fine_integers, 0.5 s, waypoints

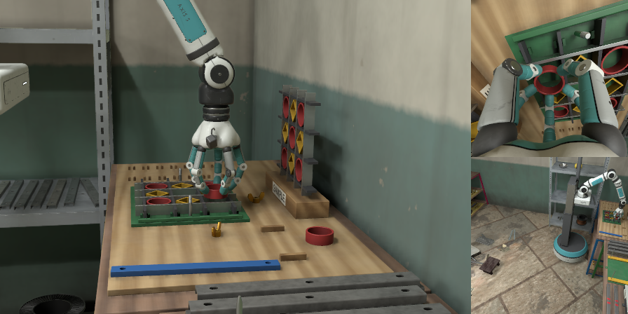R 584 16 72, 0 0 -100, -37 93 0, 49, tips 0 -33 146, 32 -10 145, 19 26 145, -18 25 145, -31 -10 145. Base. Camera 396 -1246 414, 18 96 -21, 98 -18 1
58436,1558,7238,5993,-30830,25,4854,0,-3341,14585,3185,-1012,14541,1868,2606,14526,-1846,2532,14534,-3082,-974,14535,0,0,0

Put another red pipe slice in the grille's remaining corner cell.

58476,1519,6920,6004,-30904,20,3406,0,-2410,14272,1980,-478,14043,1176,1542,14093,-1072,1486,14060,-1853,-605,14077,0,4,-1
